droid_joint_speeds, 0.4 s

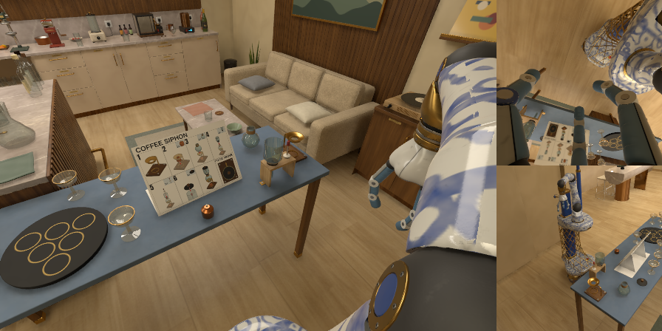R joints 21 -14 -35 100 -8 91 -145, 186 -268 1271, 0 0 -100, 0 100 0, 76, tips 0 -73 146, 29 16 151, -29 17 151. Torso joints 586. Base. Camera 18 116 1622, 71 -32 -62, -41 -91 0

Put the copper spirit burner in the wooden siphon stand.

[0.00, 0.00, 0.00, 0.00, 0.00, 0.00, 0.00, 0.66, 0.000, -0.003, 0.001, -0.034, -0.019, -0.007, 0.034, -0.019, -0.007, 0.000, 0.000, 0.000, 0.000]
